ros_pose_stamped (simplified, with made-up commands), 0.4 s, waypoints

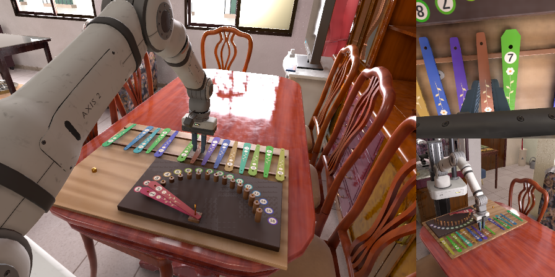R 710 141 29, 0 0 -100, -26 97 0, 19. Base. Camera 76 -258 513, 75 43 -51, 51 -86 3
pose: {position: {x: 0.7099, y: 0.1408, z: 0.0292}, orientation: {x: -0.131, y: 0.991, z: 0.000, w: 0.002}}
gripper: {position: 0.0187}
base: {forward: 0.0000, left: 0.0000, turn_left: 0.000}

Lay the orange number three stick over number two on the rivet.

pose: {position: {x: 0.6976, y: 0.1364, z: 0.0687}, orientation: {x: -0.131, y: 0.991, z: 0.001, w: -0.001}}
gripper: {position: 0.0135}
base: {forward: -0.0001, left: 0.0000, turn_left: 0.000}
